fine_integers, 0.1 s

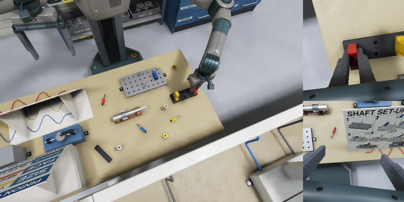R 428 -295 352, 23 -6 -97, -23 -97 0, 128. L 670 296 44, 0 0 -100, -4 -100 0, 17. Camera 960 -148 942, -32 20 -93, 40 92 6
42761,-29511,35181,30671,-3535,3759,12800,67045,29562,4440,-31372,566,-50,1742

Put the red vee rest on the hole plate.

42722,-29525,35194,30671,-3532,3770,12800,66615,28957,9435,-31372,561,-68,0
